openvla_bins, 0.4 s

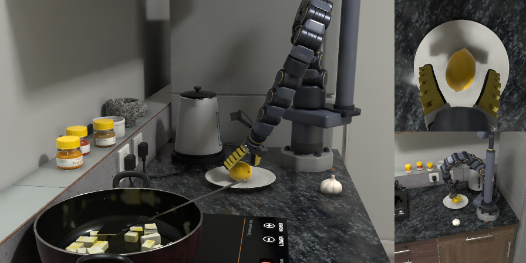R 124 92 1358, -37 76 53, 78 -5 62, 73. Camera 1360, 0 -97 -23

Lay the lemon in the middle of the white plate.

138 93 111 129 128 127 255
